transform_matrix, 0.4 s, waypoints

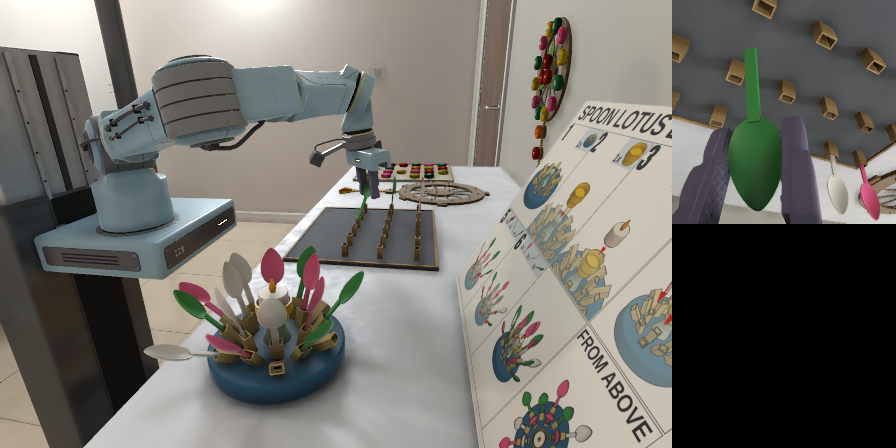R 554 84 122, 10 8 -99, -64 77 -1, 31. Camera 663 -674 315, -21 92 -33, 98 21 -4
matrix: -0.764 -0.636 0.105 0.554 -0.632 0.771 0.078 0.084 -0.130 -0.007 -0.991 0.122; gripper: 0.031

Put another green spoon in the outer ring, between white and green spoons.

matrix: -0.261 -0.965 -0.031 0.507 -0.952 0.263 -0.158 -0.008 0.160 -0.011 -0.987 0.107
